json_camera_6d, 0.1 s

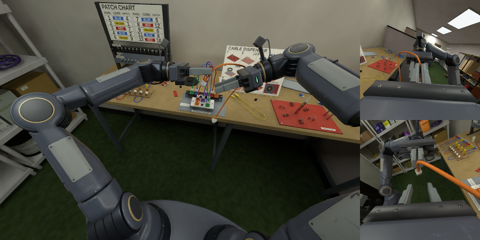R 133 -111 463, -89 27 36, 21 -47 86, 40. L 94 -162 445, 98 7 -21, -22 46 -86, 4. Base. Camera 594, 0 -68 -73
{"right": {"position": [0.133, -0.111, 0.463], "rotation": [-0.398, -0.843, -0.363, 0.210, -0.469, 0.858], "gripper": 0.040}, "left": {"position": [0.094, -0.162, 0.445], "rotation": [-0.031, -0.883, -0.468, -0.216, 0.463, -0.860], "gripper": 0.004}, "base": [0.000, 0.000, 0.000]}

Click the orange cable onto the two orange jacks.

{"right": {"position": [0.134, -0.111, 0.463], "rotation": [-0.397, -0.843, -0.364, 0.210, -0.469, 0.858], "gripper": 0.040}, "left": {"position": [0.094, -0.162, 0.445], "rotation": [-0.032, -0.883, -0.468, -0.216, 0.463, -0.860], "gripper": 0.000}, "base": [0.000, 0.000, 0.000]}
